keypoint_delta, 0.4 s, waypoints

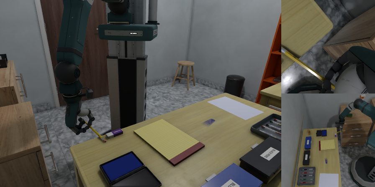R -195 393 591, 49 74 45, -62 67 -42, 0, tips 18 37 106, 19 54 108, 7 44 67. Camera 399, 0 39 92, 100 -1 0

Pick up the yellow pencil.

R622502598502504492500503494t500502499i500497498m500500500
